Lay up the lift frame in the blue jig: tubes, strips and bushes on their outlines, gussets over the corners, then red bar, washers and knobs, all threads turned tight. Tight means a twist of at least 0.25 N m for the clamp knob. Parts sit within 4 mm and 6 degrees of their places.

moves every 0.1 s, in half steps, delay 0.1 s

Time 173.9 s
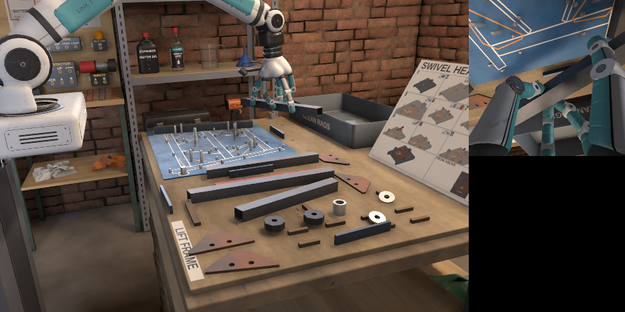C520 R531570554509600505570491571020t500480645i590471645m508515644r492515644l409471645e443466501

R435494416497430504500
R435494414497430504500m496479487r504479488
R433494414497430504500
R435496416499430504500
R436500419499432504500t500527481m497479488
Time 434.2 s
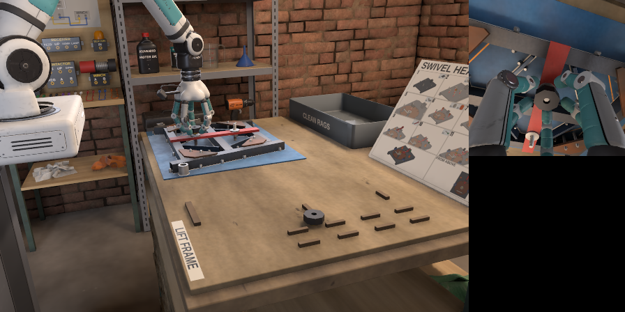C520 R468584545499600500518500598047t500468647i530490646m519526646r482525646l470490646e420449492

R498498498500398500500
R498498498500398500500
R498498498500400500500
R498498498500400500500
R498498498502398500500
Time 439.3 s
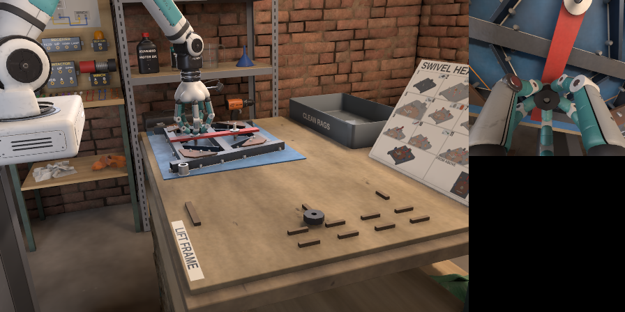C520 R468585545500600500450499413032t500475646i523492646m513520645r486519645l477493646e421449493

Rm480469473r521469472l539507471
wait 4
R498494498
hold
hold
Rt500519490i475511484m486478485r515478484l527505483
Rt500505498i494503497m496494497r504494497l507501497
Rt500499500i500500501m500500501r500500501l500500501
Ri501500500m500501500r500501500l500499500
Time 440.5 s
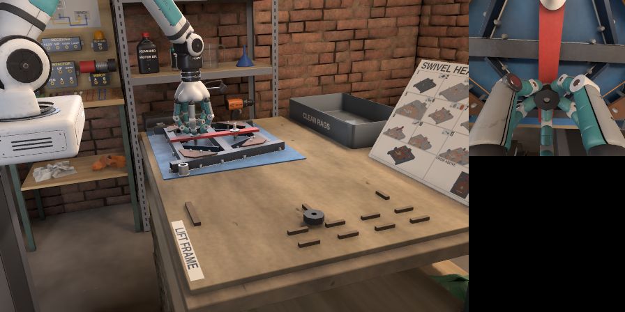C520 R468585545500600499445499417033t500475646i524492646m514520646r486519646l477493646e420449492

Rt500500499r500500499l500500499
R498498498500492500500t500500499i500500499m500500499r500500499l500500499
R498498498500454500500t500497499i502500499m501502499r498502499l498499499
R498496498500416500500i503499499m502502499l497499499
R498496498500400500500r499502499l498499500
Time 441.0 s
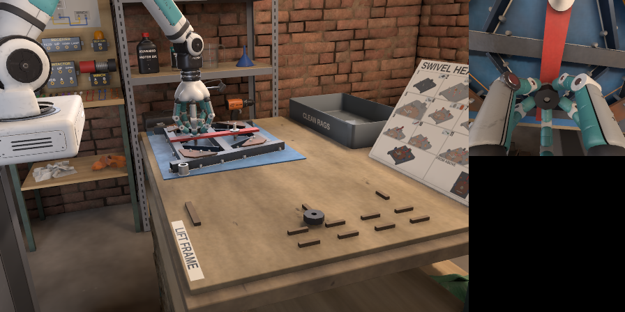C520 R468585545500600499458499409038t500472646i526491646m515523646r484521646l474492646e420449492

R498498498500398500500t500500501m501501500
R498498498502400502500t500500501i501500501m501501501r499502501l498499501
R498498498502400502500t500499501i501500501m501501501
R498498498500398500500i501500501m501501501r499502501
R498498498500398500500l499499500
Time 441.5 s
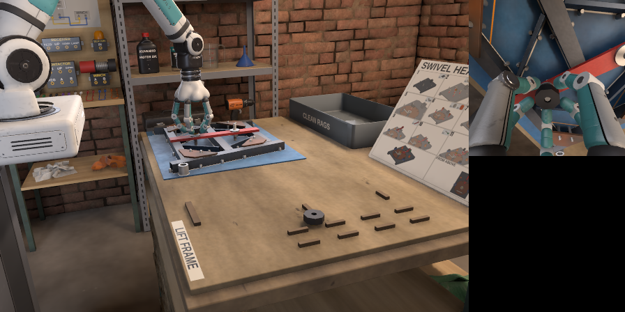C520 R468584545499600500559500419044t500470646i529490646m517525646r482524646l471491646e420449492

R498498498500400500500t500499500m501501500
R500498498500400500500
R498498498502398500500
R498498498502398502500
R499498496500400500500
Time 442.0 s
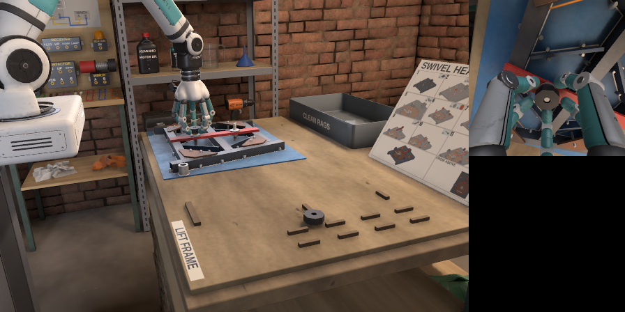C520 R468584545500600500600500503046t500469646i529490647m518526646r482525646l471490646e420449492

R500498498500400500500
R498498498500400500500
R498498498500400500500
R498498498500398500500
R498498498500398500500
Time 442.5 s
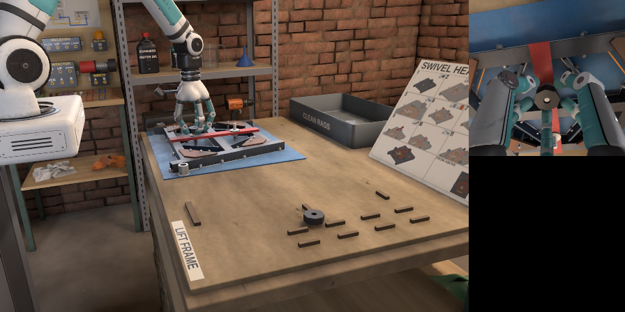C520 R468584545500600499555501584047t500469646i529490647m518526646r482525646l471490646e420449492

R498498498500400500500
R498498498500400502500
R498498498500398502500
R500498498502398500500
R498498498502400500500
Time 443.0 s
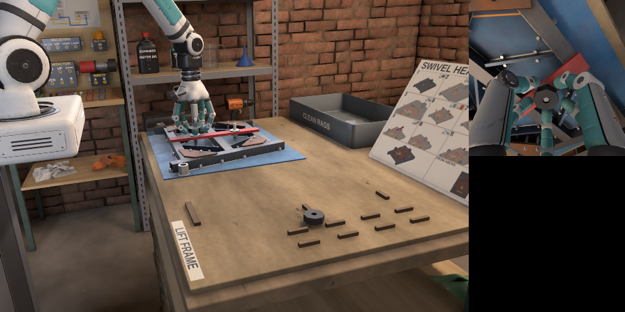C520 R468585545499600499461501592047t500469646i529490647m518526646r482525646l471490646e420449492

R498498498500400500500
R498498498500398500500
R498498498500398500500
R498498498502400500500
R498498498502400500500
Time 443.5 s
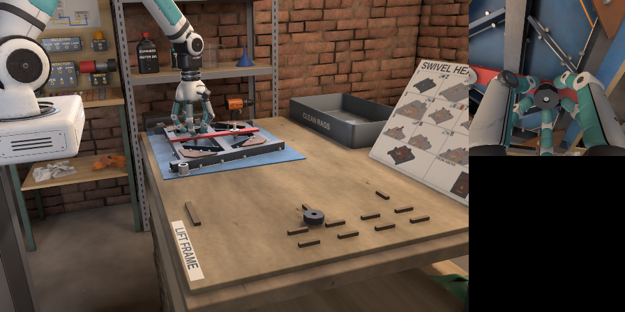C520 R468585545500600499402500520047t500469646i529490647m518526646r482525646l471490646e420449492

R499498496500400500500
R498498498500398500500
R500498498500414500500
R500498498500454500500
hold
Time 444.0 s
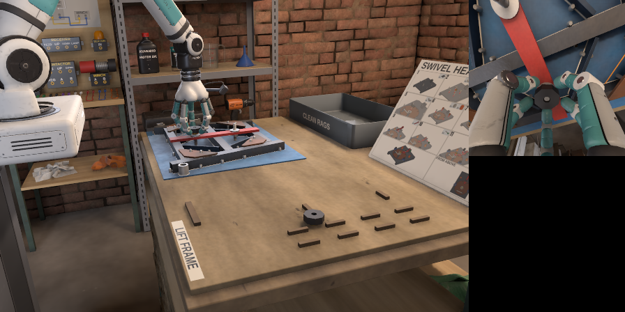C520 R468585545500600499421499439047t500469646i529490647m518526646r482525646l471490646e420449493

hold
hold
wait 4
Rt500502500i498501500m499498500r501498500l502501500
Rt500506500i495501500m497495500r503496500l505502500
Rt500509500m495493500r503496500l506502500
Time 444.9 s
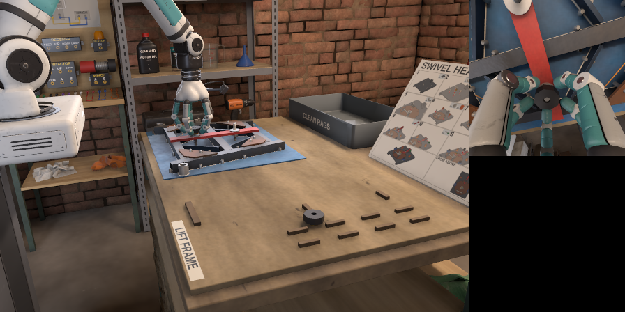C520 R468585545500600499422499438045t500470646i529491647m518525646r482524646l471491646e420449493

R498500498500506500500t500505500i495502500m498496500
R498500498500542500500t500499500i495502500m497496500r503496500l504501500
R496498497500582500500t500506497i493502497m496494497r504494497l506502497
R496500497500600500500t500518491i478507487m485481487r513482488l521507488
R498500498500602498500t500529484i466512475m478472476r520472477l534511476
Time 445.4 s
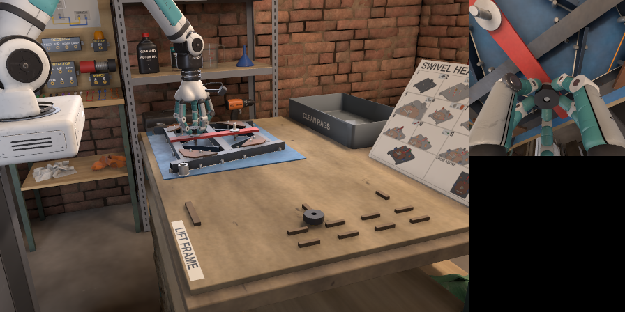C520 R468585545499600499401499484034t500474646i524491647m515520646r486520646l477492646e421449493

R498498498500600498500t500531481i463513471m476469472r522469473l537512472
R496498497500600500500m476469472l536511473
R496496497500602500500
R496496497500602500500
R496496497500600500500i463511472
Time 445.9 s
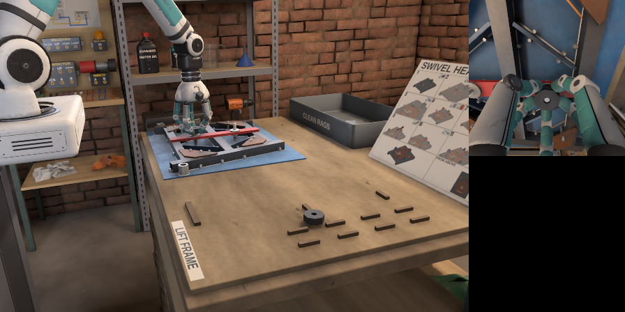C520 R468585545500600499431500572032t500476646i523493646m514519646r485519645l478493645e420449493

R496496497500600500500
R496496497500602500500
R496496497500602500500
R496496497500602500500r524471474
R496496497500602500500
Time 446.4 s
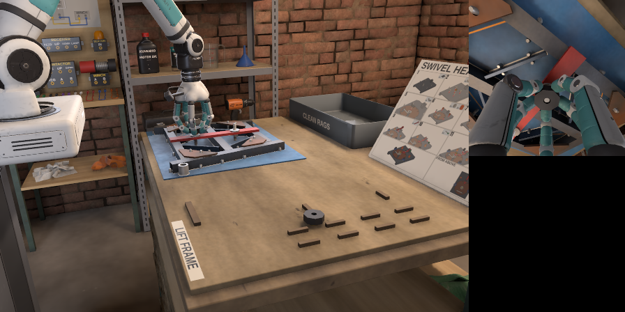C520 R468585545500600500511501599032t500476646i523493646m514519646r485519645l477493645e420449493

R496496497500600500500
R496496497500600500500
R496496497500602500500
R496496497500602500500i463510473r524471473l536510473
R498496500500602500500
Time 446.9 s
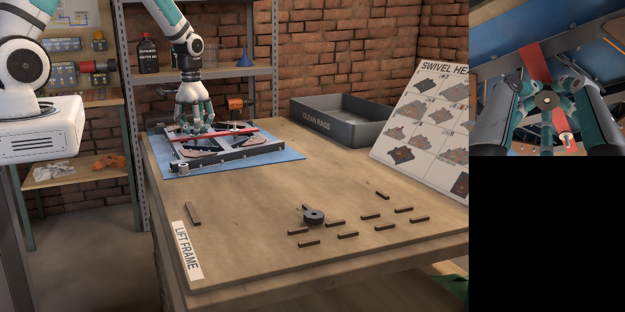C520 R468585545500600500592500539032t500476646i523493646m514520646r486520645l478493645e420449492

R498496500500600500500
R498496498500600500500
R498496498500602500500
R498496500500602500500
R498496498500602500500
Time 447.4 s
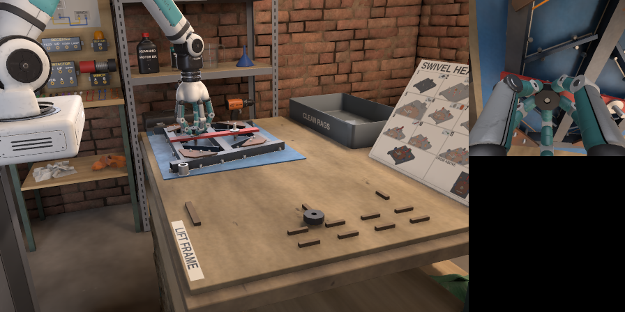C520 R468585545499600500584500446032t500476646i523493646m515519646r486520645l478493645e421449493

R498496498500600500500
R498496498500600500500
R498496498498602500500
R498496498498602500500
R498496498500600500500
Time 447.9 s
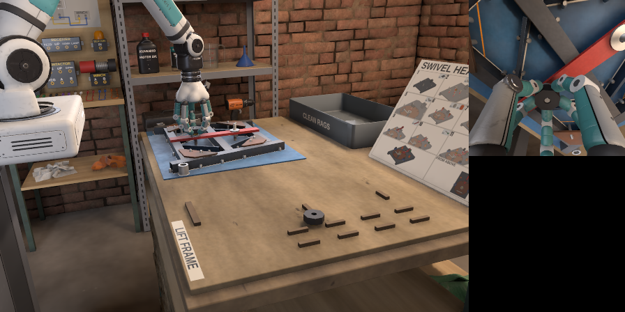C520 R468585545500600499503499400032t500476646i523493646m515519646r486520645l478493645e421449493

R498496498500600498500
R498496498500588500500
R498496498500550500500i463510472m475470471l536509473
R498496498500516500500
hold
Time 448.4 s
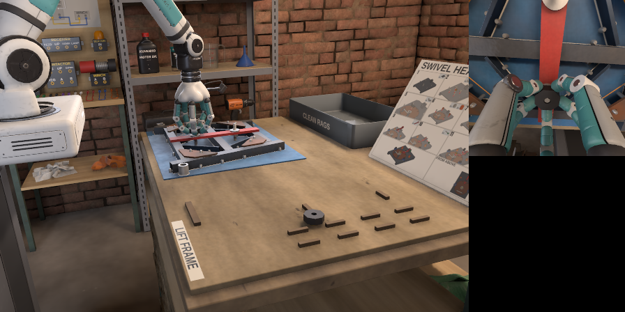C520 R468585545500600500445500416032t500476646i523492646m515519646r486520645l478493645e421449493

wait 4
R498494498
hold
hold
Rt500520489i473506484m482479484r517480485l525507485
Rt500505498i493502497m495494497r504495497l507502497
Rt500499500i501500500m500500501r500500501l499500500
Rm500501500r500501500
Rt500500499m500500499r500500499
R498498498500492500500t500500499i500500499m500500499r500500499l500500499
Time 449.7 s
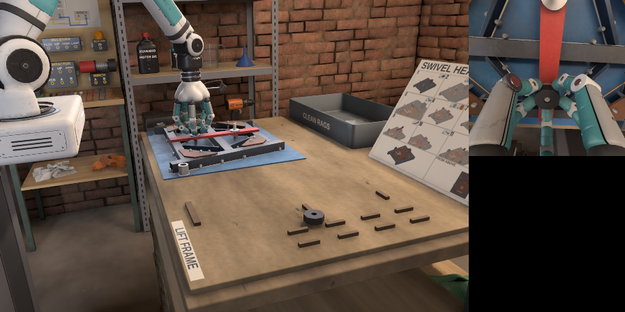C520 R468585545500600500445499416037t500473647i526492647m516521647r485521647l476492646e420449493

R498498498500454500500t500497499i502499499m501502499r498502499l497499499
R498498498500416500500t500496499i503498499m502503499r498503499l496499499
R498498498500400500500t500497500i503498500m502503499l496499500
R498498498500398500500i501499500m501501500r499501500l498499500
R499498496502400500500t500499501i501500501m501501501r500501501l499499501
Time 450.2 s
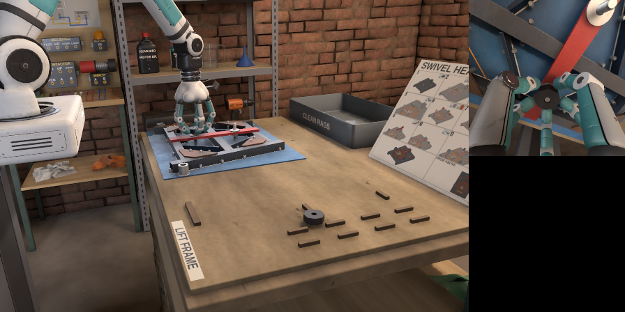C520 R468585545500600499496499400043t500470646i528491646m518524646r483524645l472491645e420449493

R499498496502400502500r499501501
R498498498500398500500l499500501
R498498498500398500500m500501500
R498498498500400500500
R500498498500400500500r500501501l499500500
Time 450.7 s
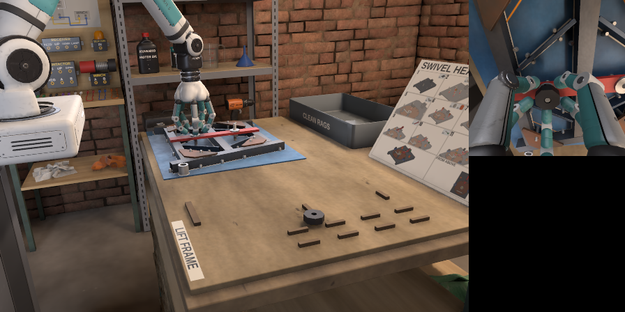C520 R468585545500600499580500440046t500469647i530490647m518525646r482525646l471490646e420449493

R498498498500400500500
R498498498500400502500
R498498498500398502500
R498498498502398500500
R498498498502400500500
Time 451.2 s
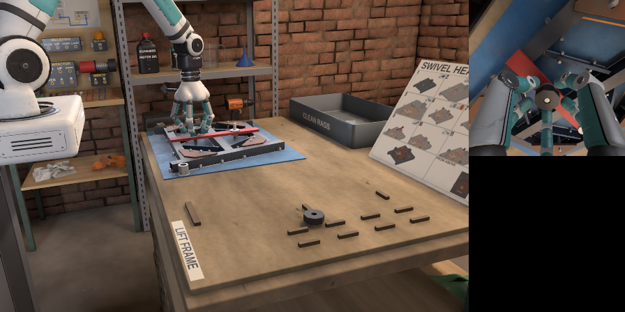C520 R468585545500600499595501532047t500469647i530490647m518526646r482526647l470490646e421449493

R498496498500400500500
R500498498500398500500
R498498498500398500500
R498498498500400500500
R498498498500400500500
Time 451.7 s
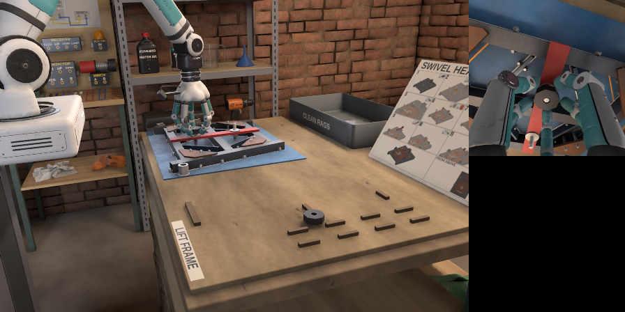C520 R468585545500600499518501598047t500469647i530490647m518526646r482526647l470490646e420449493

R498498498500400500500
R498498498500400500500
R498498498500398500500
R498498498500398502500
R498498498500400502500
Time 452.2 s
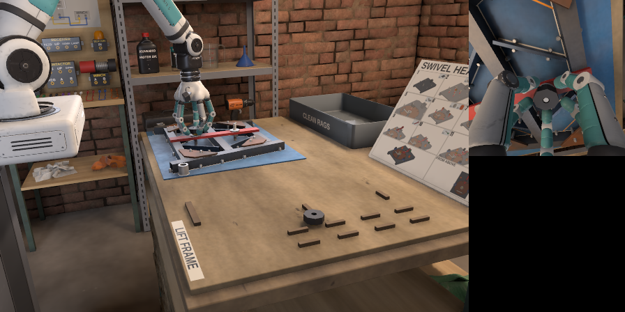C520 R468585545500600499429501571047t500469647i530490647m518526646r482526647l470490646e420449493

R500498498502400500500
R498498498502400500500
R498498498500400500500
R498498498500398500500
R498498498502398500500
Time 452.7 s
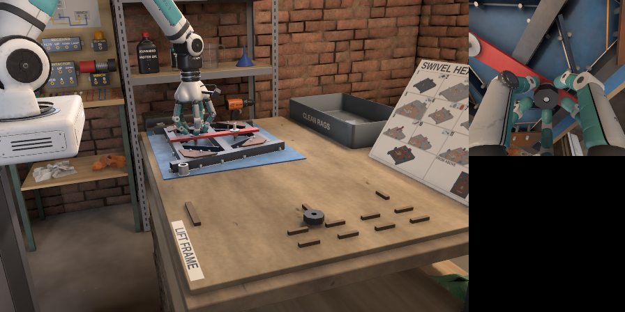C520 R468585545500600499400500492047t500469647i530490647m518526646r482526647l470490646e420449493

R499498496502416500500
R499496496500456500500
hold
R500498500500498500500
hold
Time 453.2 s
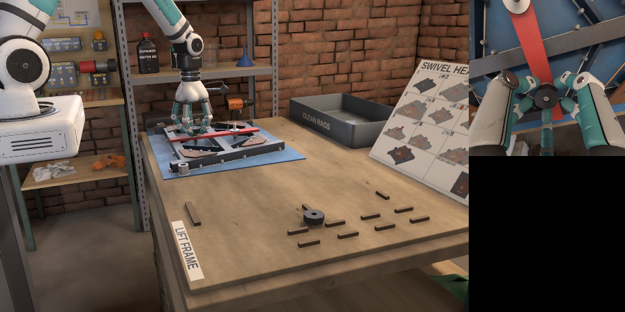C520 R468585545500600499422499438047t500469647i530490647m518526646r482526647l470490646e420449492

R498498498
hold
hold
R498500498
hold
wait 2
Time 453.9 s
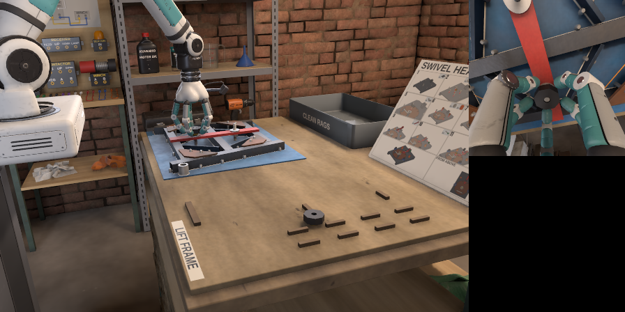C520 R468585545500600499422499437047t500469647i529491647m518526646r482526647l470490646e421449493

Rt500503500i497501500m499498500r502497500l502500500
Rt500505500i495501500m497495500r503495500l505502500
Rt500505500m495493500r503495500l509503500
R498498498500508500500t500505500i495502500m497496500r503495500l504501500
R498498498500544500500t500500499i500500499m497496500r503495500l505501500
R499498496500580500500t500506497i491503496m495493496r505493496l508502496
R499498496500598498500t500516491i477508487m486482487r513482487l522507487
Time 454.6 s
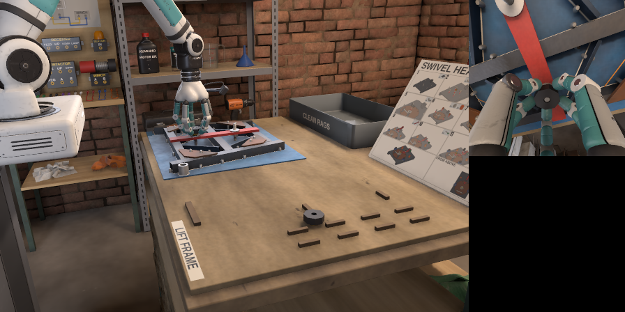C520 R468585545499600499410499457036t500473647i526491647m515521647r485520648l475492647e421449493

R498498498500602498500t500526485i466512477m479473477r520472476l534510476
R498498498500600500500t500529482i462513472m477470472r523469471l538512471
R499496496500600500500m478470473r522470472
R499496496500602500500
R499496496500602500500r522469472
